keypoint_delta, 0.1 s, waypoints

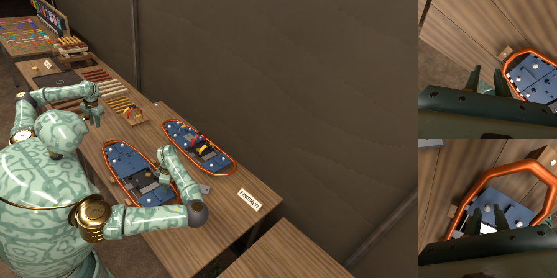R -79 945 790, 0 100 0, -9 0 -100, 27. L -502 876 1127, -1 100 0, 93 1 -36, 29. Base. Camera 1829, 8 62 78, 99 -12 0

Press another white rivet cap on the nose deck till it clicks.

R500513500500500499499500499 L499500500502500500502501500 B500500500
